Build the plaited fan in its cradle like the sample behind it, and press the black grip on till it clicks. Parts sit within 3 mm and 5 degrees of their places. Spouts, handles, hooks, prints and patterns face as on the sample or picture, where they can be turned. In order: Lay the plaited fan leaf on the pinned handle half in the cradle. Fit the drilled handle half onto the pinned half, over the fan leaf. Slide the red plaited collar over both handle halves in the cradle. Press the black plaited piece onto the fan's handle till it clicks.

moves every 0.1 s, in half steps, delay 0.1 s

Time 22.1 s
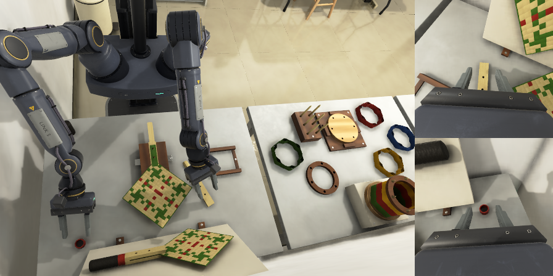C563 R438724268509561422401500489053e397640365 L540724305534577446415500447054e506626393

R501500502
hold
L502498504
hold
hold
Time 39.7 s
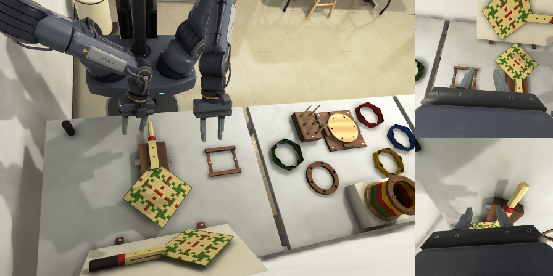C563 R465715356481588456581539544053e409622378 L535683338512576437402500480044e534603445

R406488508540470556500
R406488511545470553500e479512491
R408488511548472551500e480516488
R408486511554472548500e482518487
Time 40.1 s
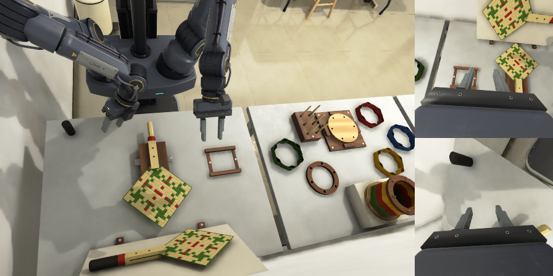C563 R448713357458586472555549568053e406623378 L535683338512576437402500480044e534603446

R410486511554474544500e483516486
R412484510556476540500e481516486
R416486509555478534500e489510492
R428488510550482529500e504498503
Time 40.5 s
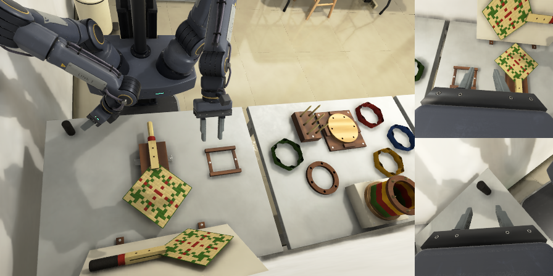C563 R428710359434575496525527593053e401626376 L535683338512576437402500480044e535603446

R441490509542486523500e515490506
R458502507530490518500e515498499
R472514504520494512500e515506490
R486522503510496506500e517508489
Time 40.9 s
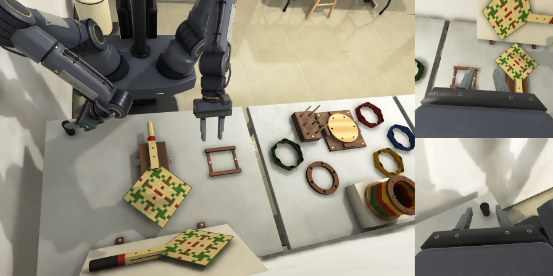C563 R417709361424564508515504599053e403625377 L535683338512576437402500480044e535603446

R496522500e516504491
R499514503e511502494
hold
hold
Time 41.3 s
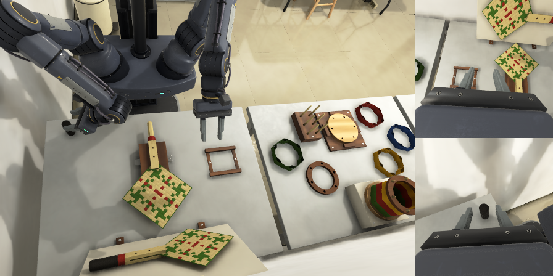C563 R415714361422562510513500599053e406626375 L535683338512576437402500480044e535603446

hold
R489504501
R479512503
R472528504
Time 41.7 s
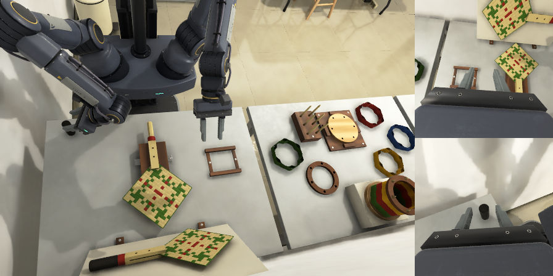C563 R414714361422562510513500599053e405626375 L535683338512576437402500480044e535603446

R472542504
R481552503
R492552502
R501542502
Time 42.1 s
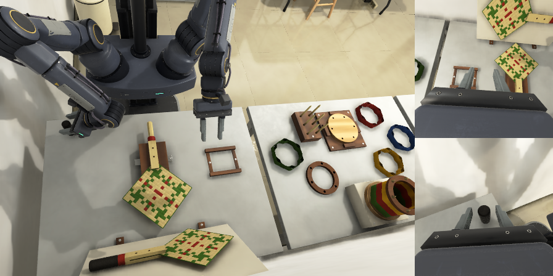C563 R410723361422562510513500599053e404629372 L535683338512576437402500480044e535603446

R501528502
R501514502
hold
hold
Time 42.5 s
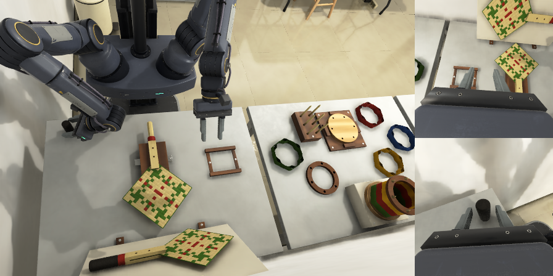C563 R410729361422562510513500599053e406633368 L535683338512576437402500480044e535603446

R499498503500500500460
R499498503500500500460
R501498502500500500460
R500498500
hold
R499498503500500500460
hold
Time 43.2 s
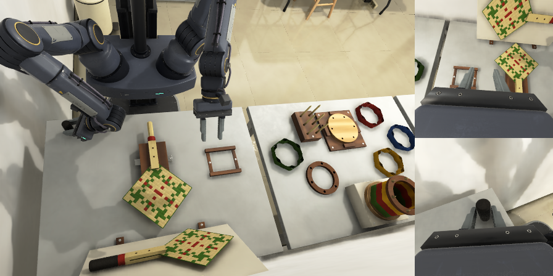C563 R410728361422562510513500599028e406633368 L535683338512576437402500480044e535603446

hold
R500500500
hold
hold
hold
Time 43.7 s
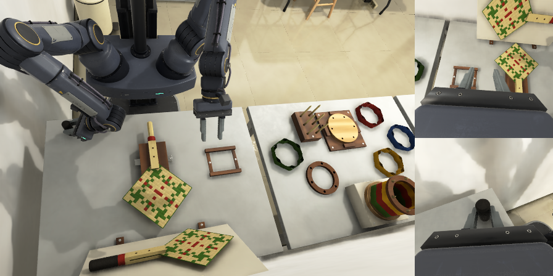C563 R410728361422561510513500599027e406633368 L535683338512576437402500480044e535603446

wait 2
R499486503
R501472502
R507454505494502497500
R518446508487504493500
R537460518474508487500
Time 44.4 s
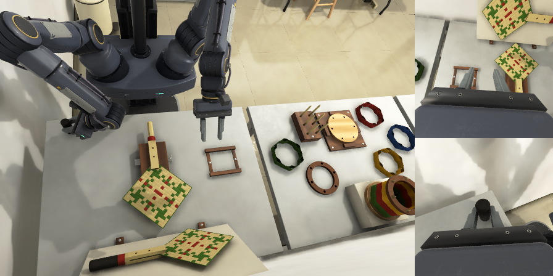C563 R410724361422562509513501599027e405630371 L535683338512576437402500480044e535603446

R556484524459512479500e500468534
R574500530448518472500
R584502534442522465500
R591502537441524459500
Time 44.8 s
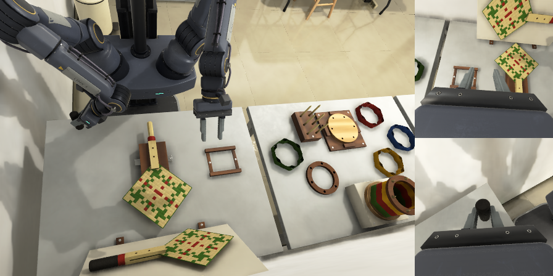C563 R421719365432573497523524594027e405622379 L535683338512576437402500480044e535603446

R591502537444526456500
R594504538445530450500
R593504536452530449500
R595506537456530444500e532486517
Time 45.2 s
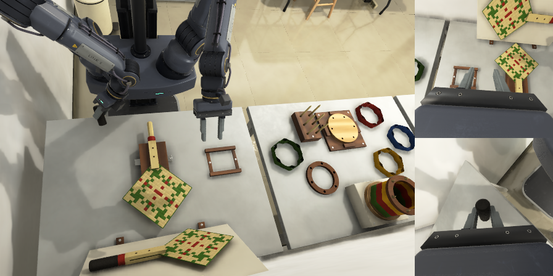C563 R439719373454585475550548572027e410616387 L535683338512576437402500480044e534603446

R595508537459530442500e539490513
R596510538462532439500e551492511
R594508538468532438500e562496509
R589508538474528439500
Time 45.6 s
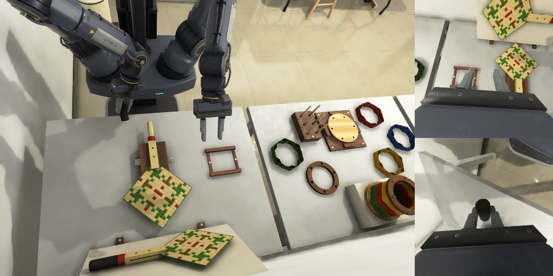C563 R461721381485587454584537541027e422613390 L535683338512576437402500480044e535603446

R580508534480524443500
R565510526485520451500
R551514518488518461500
R531524503492510477500
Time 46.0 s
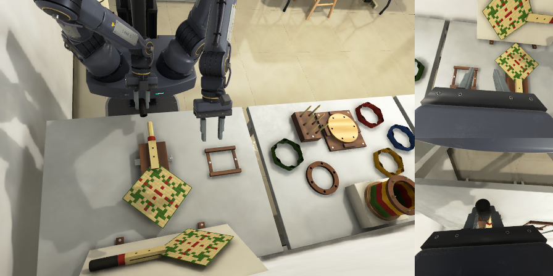C563 R476723387506582443596510525027e433613391 L535683338512576437402500480044e534603445

R515530490496504489500
R505524484
R502512483
hold
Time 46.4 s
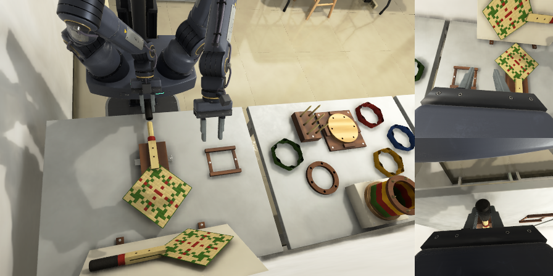C563 R480729385512579440598500520027e443618388 L535683338512576437402500480044e534603445

hold
R498498501
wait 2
R498500496500502500500
R499500489
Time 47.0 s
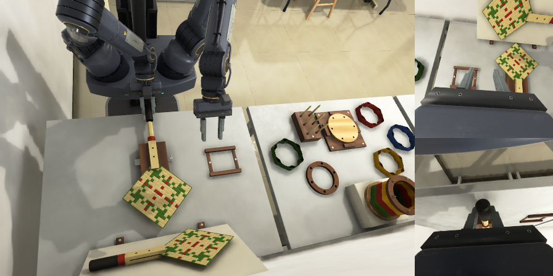C563 R481729384512579440598500520027e442618388 L535683338512576437402500480044e534603445

R499500482
R502498478
R504498475
R507500467
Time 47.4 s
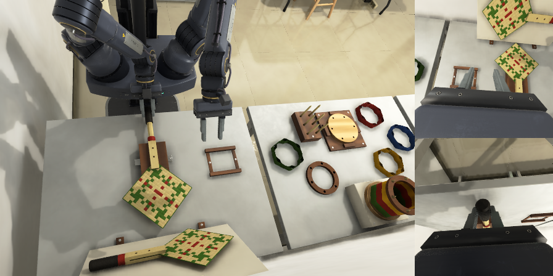C563 R481729380512579440598500519027e440618386 L535683339512576437402500480044e534603445

R508500452
R509498441
R509498442
R509498454
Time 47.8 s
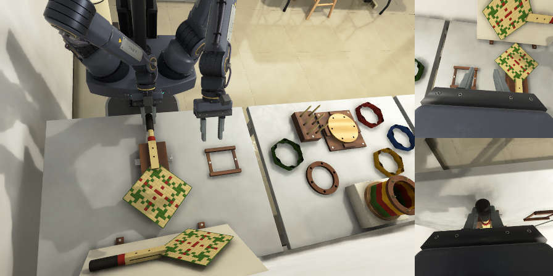C563 R483729371512579440598500519027e436619384 L535683338512576437402500480044e534603445

R508498464497500499500
R506498469495500498500
R506498460492502498500
R507498455490502499500
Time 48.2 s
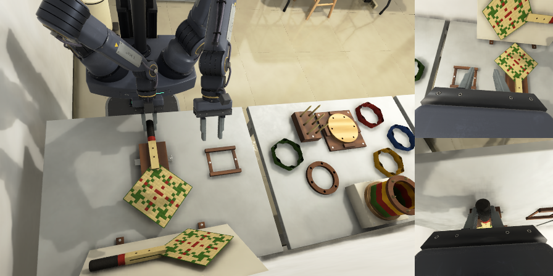C563 R484729366512580441598500520027e434620382 L535683339512576437402500480044e534603445

R506498456
hold
hold
hold
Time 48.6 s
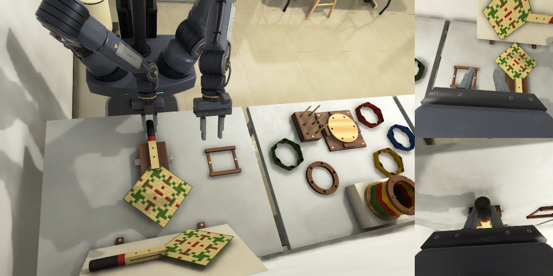C563 R484729364512579440598500520027e433620382 L535683339512576437402500480044e534603445

R501500481495502498500
R500500491497502499519
hold
R500500491
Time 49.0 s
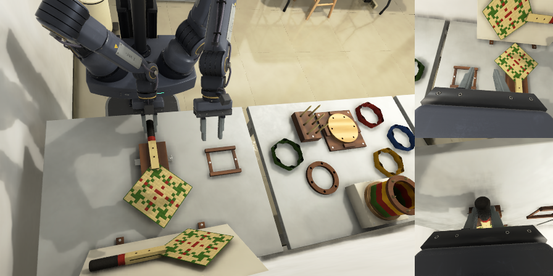C563 R484729364512579440598500520027e433620382 L535683339512576437402500480044e534603445

R499502498
R498496505500500500540
R498488505500500500540
R499476503500500500530
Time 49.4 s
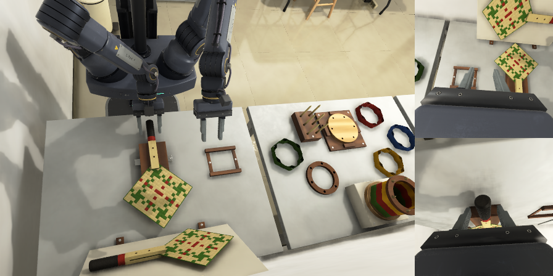C563 R484729363512579440598500519067e434620381 L535683338512576437402500480044e534603445

R499458503
R500444500503500501500
R501442497513500502500
R501452493523500505500
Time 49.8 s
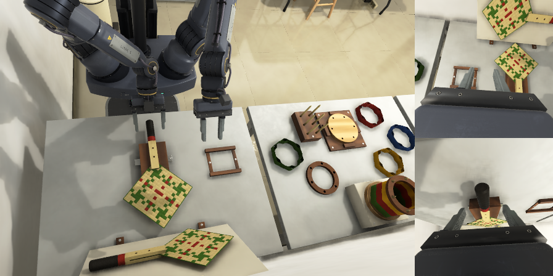C563 R484718363511581442598500519086e425614388 L535683339512576437402500480044e535603446

R500462491529500507500
R501470493530500504500
R502476495525500504500
R501480497518500504500
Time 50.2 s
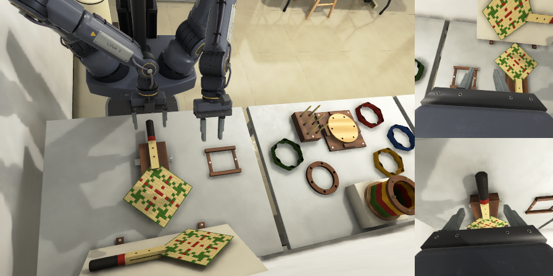C563 R485712361508590458598500519090e417613390 L535683338512576437402500480044e534603445

R501484502
R499486503503500501500
R499490503
hold
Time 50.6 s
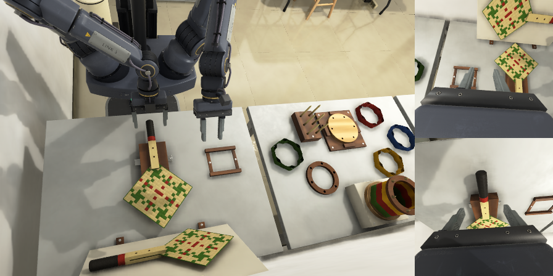C563 R485709361507593463598500519090e415613390 L535683338512576437402500480044e534603446

hold
hold
hold
hold
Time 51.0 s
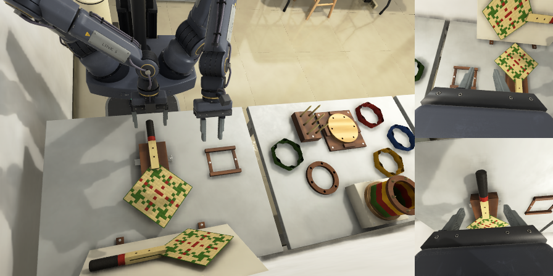C563 R485709361507593463598500519090e415613390 L535683338512576437402500480044e534603445

hold
hold
hold
hold
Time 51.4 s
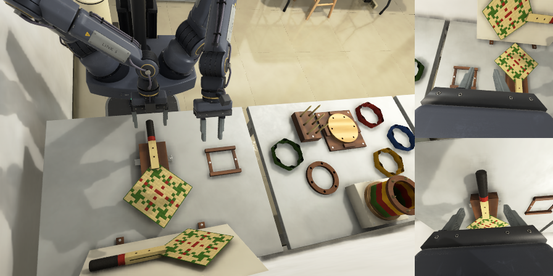C563 R485709361507593463598500519090e415613390 L535683338512576437402500480044e534603445

done
